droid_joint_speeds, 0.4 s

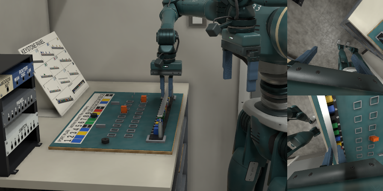R joints 91 75 -112 140 -107 77 2, 278 -263 986, 0 0 -100, 91 -42 0, 15. L joints -9 110 28 134 117 -89 50, 292 297 1180, 0 0 -100, 0 -100 0, 110. Torso joints 501. Base. Camera 837 1286 1487, -28 -91 -30, -96 30 -2

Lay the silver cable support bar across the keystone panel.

[-0.03, 0.01, -0.01, -0.03, -0.02, -0.05, -0.03, 1.00, 0.00, 0.00, 0.00, 0.00, 0.00, 0.00, 0.00, 0.00, 0.000, 0.000, 0.000, 0.000]
